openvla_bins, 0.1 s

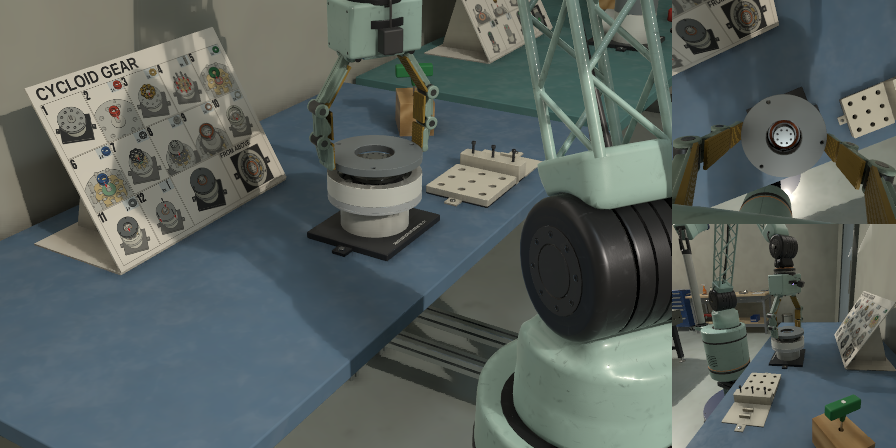R 60 -113 1414, 2 90 44, 90 -21 38, 149. Base. Camera 653, -2 -90 -44

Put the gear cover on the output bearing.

128 132 130 128 128 128 202 128 128 128
